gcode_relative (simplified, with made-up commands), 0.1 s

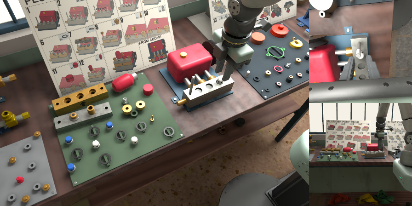R 174 -354 88, 0 0 -100, 0 100 0, 25. Camera 587 5 621, -28 -53 -80, -89 45 1

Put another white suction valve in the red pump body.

G91 G1 X9.6 Y1.3 Z17.5
